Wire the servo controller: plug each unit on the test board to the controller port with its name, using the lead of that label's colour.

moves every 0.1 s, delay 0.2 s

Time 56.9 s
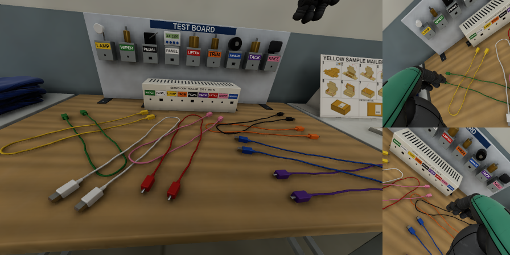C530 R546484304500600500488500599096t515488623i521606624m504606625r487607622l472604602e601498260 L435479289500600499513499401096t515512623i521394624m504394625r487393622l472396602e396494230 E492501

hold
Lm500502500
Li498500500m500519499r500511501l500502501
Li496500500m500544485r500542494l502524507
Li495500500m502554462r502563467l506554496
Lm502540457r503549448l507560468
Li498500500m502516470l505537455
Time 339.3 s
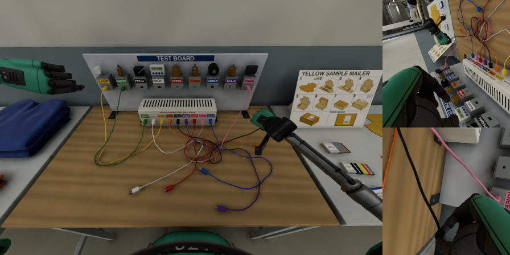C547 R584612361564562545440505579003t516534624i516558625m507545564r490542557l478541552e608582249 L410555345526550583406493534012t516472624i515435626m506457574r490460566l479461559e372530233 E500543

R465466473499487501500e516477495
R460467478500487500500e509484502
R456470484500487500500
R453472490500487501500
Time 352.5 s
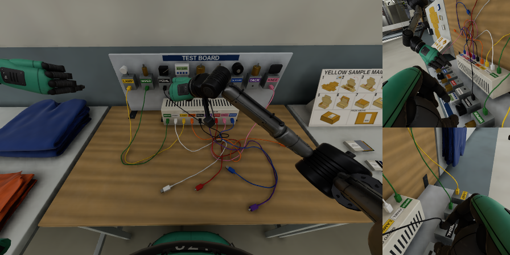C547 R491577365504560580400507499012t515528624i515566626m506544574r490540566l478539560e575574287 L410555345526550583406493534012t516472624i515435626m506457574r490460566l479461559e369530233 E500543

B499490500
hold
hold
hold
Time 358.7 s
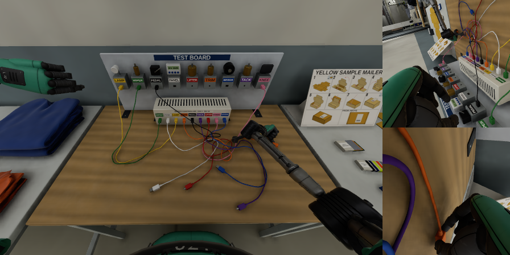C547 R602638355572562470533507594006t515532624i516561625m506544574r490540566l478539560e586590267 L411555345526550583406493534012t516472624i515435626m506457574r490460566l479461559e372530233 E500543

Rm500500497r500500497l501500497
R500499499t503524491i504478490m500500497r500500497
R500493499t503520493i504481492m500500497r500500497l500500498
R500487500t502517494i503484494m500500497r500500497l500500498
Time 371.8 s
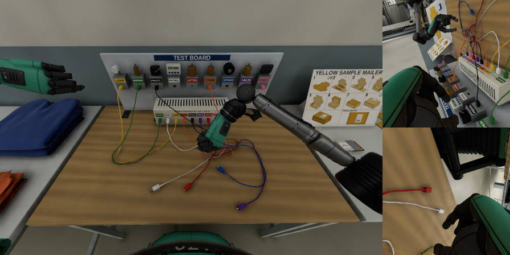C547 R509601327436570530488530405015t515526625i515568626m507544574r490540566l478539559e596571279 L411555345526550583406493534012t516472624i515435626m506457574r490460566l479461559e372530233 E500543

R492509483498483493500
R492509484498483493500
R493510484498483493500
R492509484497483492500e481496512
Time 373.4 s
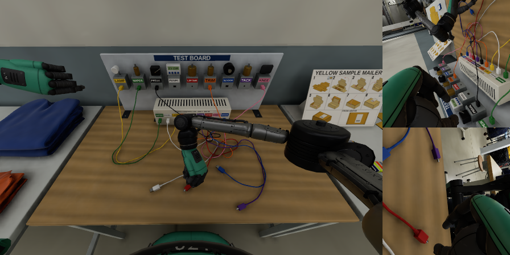C547 R499626302465590475570507429015t515526625i515568626m507544574r490540566l478539559e568564296 L411555345526550583406493534012t516472624i515435626m506457574r490460566l479461559e372530233 E500543

hold
R500501501
R501506503
R501512505
R500515504
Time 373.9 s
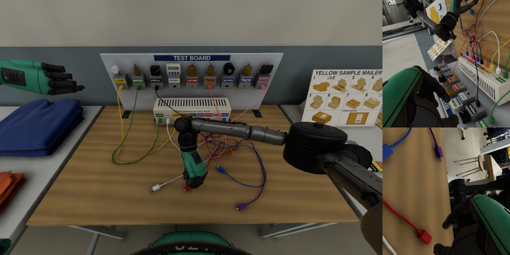C547 R499628302465590475570507428015t515526625i515568626m507544574r490540566l478539559e568564296 L411555345526550583406493534012t516472624i515435626m506457574r490460566l479461559e372530233 E500543

R498515502501501500500
R497515499
R497514498
R498509498
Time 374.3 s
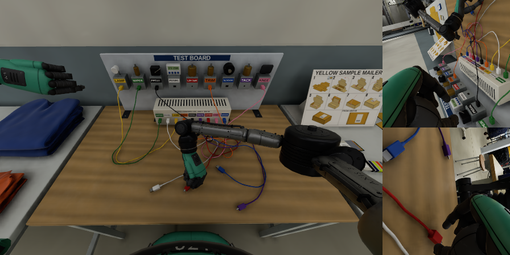C547 R499634304465590475569507428015t515526625i515568626m507544574r490540566l478539559e566566295 L411555345526550583406493534012t516472624i515435626m506457574r490460566l479461559e372530233 E500543

hold
hold
hold
R501499500500500501500t500506500i500493500
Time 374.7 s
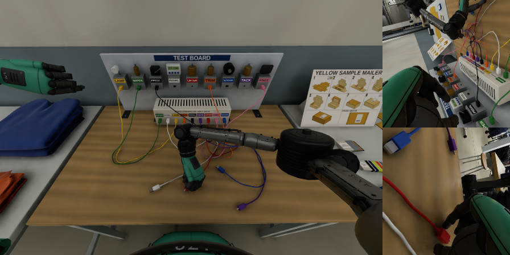C547 R498638303465591476569507428015t515526625i515568626m507544574r490540566l478539559e565568295 L411555345526550583406493534012t516472624i515435626m506457574r490460566l479461559e372530233 E500543

hold
Rt500506500
Rt501505499i501494498
Rt500502500i500499500
Rt500502500i500499500
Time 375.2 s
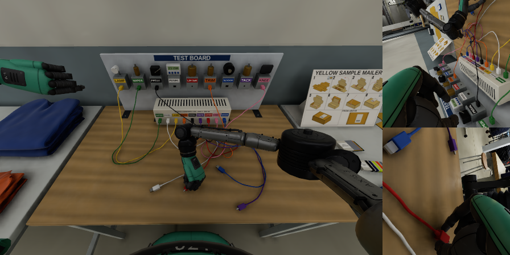C547 R498638303465590476569508428007t515531625i515562626m507544574r490540566l478539559e565568295 L411555345526550583406493534012t516472624i515435626m506457574r490460566l479461559e372530233 E500543

hold
hold
Rt500502499
R500499500t500503499i500498499
R500494500
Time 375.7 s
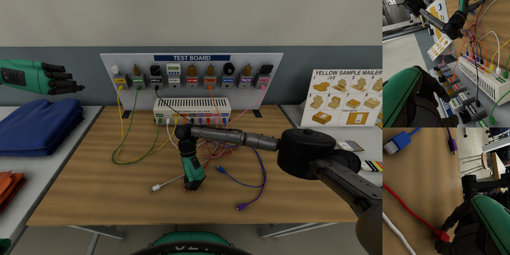C547 R498638303465590476569508428005t515532625i515561626m507544574r490540566l478539559e565568295 L411555345526550583406493534012t516472624i515435626m506457574r490460566l479461559e372530233 E500543

R500488500
R501483500
R500480500
R500480499e503490505
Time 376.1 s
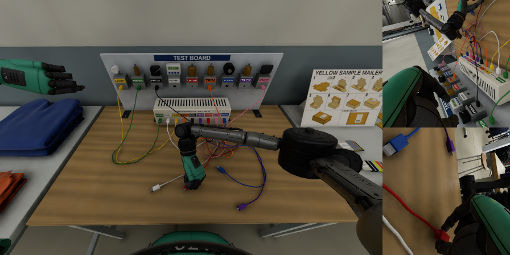C547 R498635303465590476569508428005t515533625i515561626m507544574r490540566l478539559e566567295 L411555345526550583406493534012t516472624i515435626m506457574r490460566l479461559e372530233 E500543

R500483500i500497499
R500490500t500503499
hold
hold
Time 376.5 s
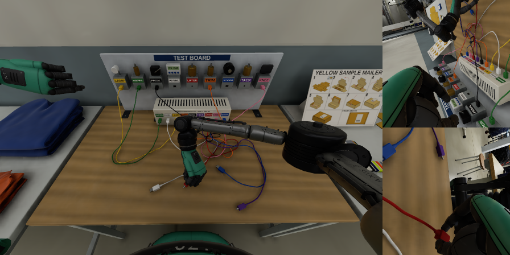C547 R498628303465590476569508428005t515533625i515561626m507544574r490540566l478539559e568564296 L411555345526550583406493534012t516472624i515435626m506457574r490460566l479461559e372530233 E500543

Ri501497499
R501500499t501507498i501493498
R504500499500505502500t502519493i503481493m500500498r500500498l501500498
R508501499501510504500t504531486i506470485m500500497r500500497
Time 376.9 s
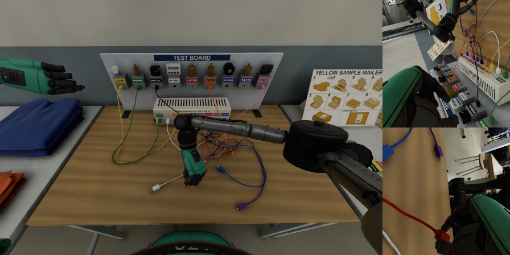C547 R498626303465590476569508428005t515533624i515561625m507544574r490540566l478539559e568563296 L411555345526550583406493534012t516472624i515435626m506457574r490460566l479461559e372530233 E500543

R512501498502514505500t504534483i507467482m500500497l501500497
R514501498502517506500t504533484m500500497r500500497
R514501498502518506500m500500497r500500497l501500498
R514501498502518507500m500500497l500500498
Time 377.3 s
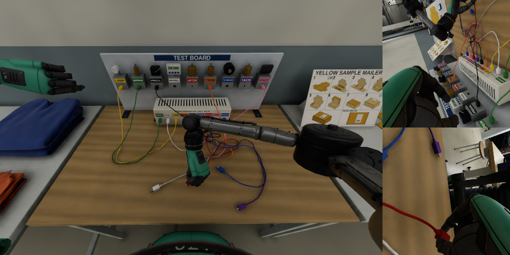C547 R501627303458589482559512420002t515535623i516559625m507544572r490540563l479539557e576564294 L411555345526550583406493534012t516472624i515435626m506457574r490460566l479461559e372530233 E500543

R514501497501518507500m500500497r500500497l500500498
R514501497501518507500
R514501498500517508500m500500497r500501497l500501498
R514501498500517508500e530497477
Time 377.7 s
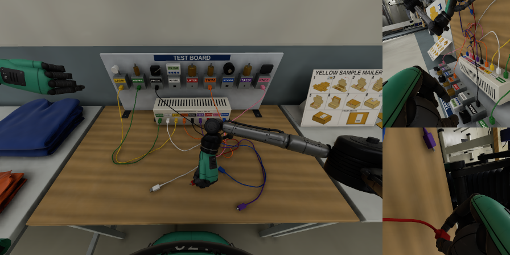C547 R507627302446584498533519408002t515535623i516559625m507544568r490540560l479539554e592566286 L411555345526550583406493534012t516472624i515435626m506457574r490460566l479461559e372530233 E500543

R513501497499518508500m500500497l500501498e528495476
R513502497499517508500
R513501498499517509500m500501498r500501499l500501499
R513502498499517509500
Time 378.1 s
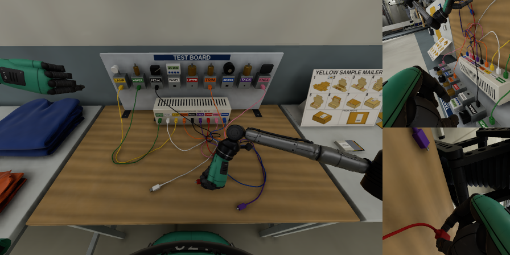C547 R512627302438578513505521402002t515535623i516559625m507544565r490541557l478540552e605565276 L411555345526550583406493534012t516472624i515435626m506457574r490460566l479461559e372530233 E500543

R513501497498517509500
R513501498498517509500r500502499
R512502498498517509500
R511502498497516510500
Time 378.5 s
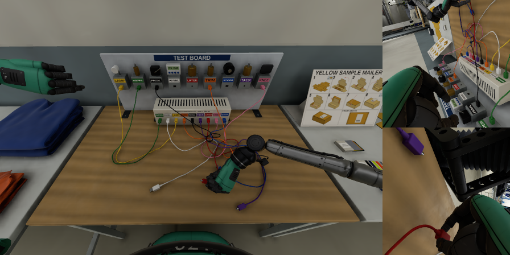C547 R517628302434571527481519404002t515535623i516559625m507545563r490541556l478541551e614563264 L410555345526550583406493534012t516472624i515435626m506457574r490460566l479461559e372530233 E500543

R509503498497514509500
R505505500498512507500
R501511501499508504500
R499517503500503502500
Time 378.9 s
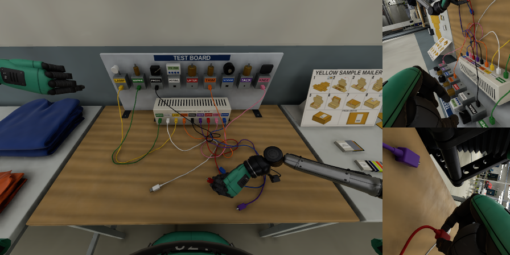C547 R522629302434562542454510412002t515535623i516559625m507545563r490543556l478541551e620561254 L411555345526550583406493534012t516472624i515435626m506457574r490460566l479461559e372530233 E500543

R496518505500501501500
R493516505
R492512505
R492509504e494506508
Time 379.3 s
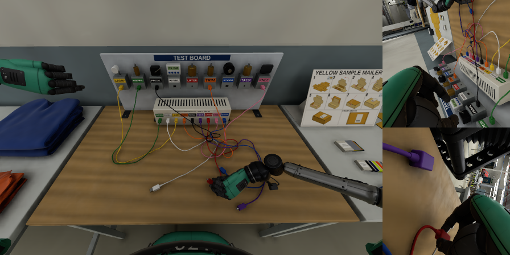C547 R522635303434560546447507416002t515535623i516559625m507545563r490543556l478541551e619564253 L411555345526550583406493534012t516472624i515435626m506457574r490460566l479461559e372530233 E500543

R495505503
R498502501
R499497501
R498491502
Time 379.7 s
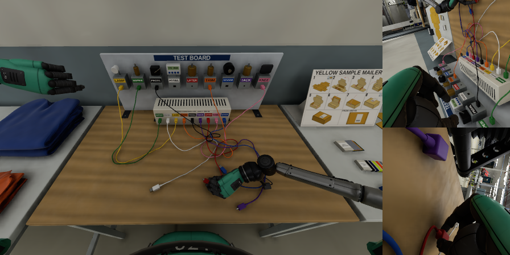C547 R519638305434560546447507415002t514535623i516559625m507545563r490543556l478541551e616567256 L411555345526550583406493534012t516472624i515435626m506457574r490460566l479461559e372530233 E500543

R496484503
R497480502
R498480501
R498483501
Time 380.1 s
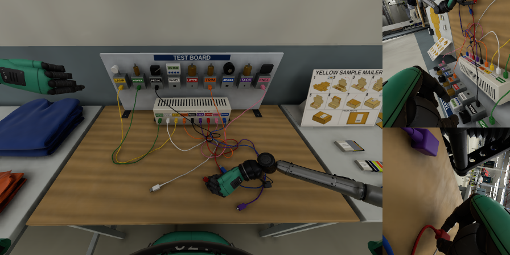C547 R519636305434560546447507416002t514535623i516559625m507545563r490543556l478541551e617566256 L411555345526550583406493534012t516472624i515435626m506457574r490460566l479461559e372530233 E500543

R498490501t506533484
hold
R500499500
hold
